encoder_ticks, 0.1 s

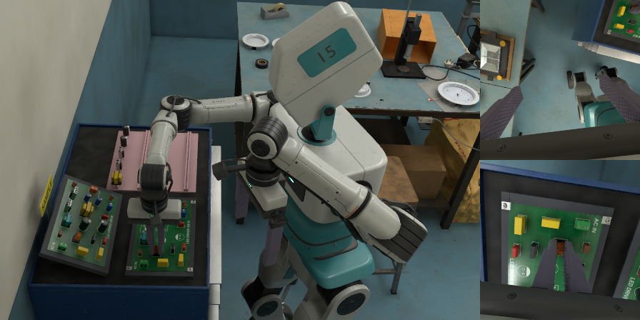R joints 94 11 -86 76 -87 95 -2, 499 -17 31, 0 0 -100, 93 -38 0, 12. L joints 151 44 -110 88 -47 115 -133, 364 259 321, 0 0 -100, 0 -100 0, 128. Torso joints 377. Base. Camera 763 949 1202, -34 -68 -65, -91 40 7
3117,2172,1069,2915,1054,3134,2022,12,3769,2546,793,3053,1517,3355,529,128,377,0,0,2048

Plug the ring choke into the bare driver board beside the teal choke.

3117,2172,1068,2916,1054,3133,2023,44,3769,2546,794,3052,1517,3355,529,128,377,0,0,2048
